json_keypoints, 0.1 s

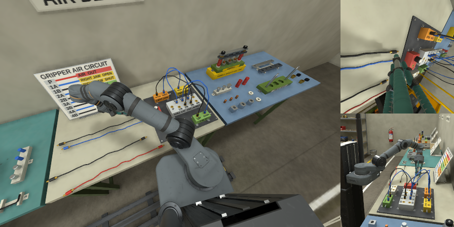R 500 311 90, 11 -55 -83, 89 -31 33, 25. Base. Head -13 55. Camera 10 153 710, 56 -13 -82, -22 -98 0
{"arm": {"points": [486.6, 377.2, 189.3, 480.1, 318.1, 82.7, 520.4, 303.9, 97.7]}, "base": [0.0, 0.0, 0.000], "head": [-0.221, 0.961]}

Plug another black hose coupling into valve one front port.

{"arm": {"points": [483.2, 402.3, 150.1, 479.4, 326.6, 54.4, 520.5, 317.2, 70.9]}, "base": [0.0, 0.1, 0.000]}
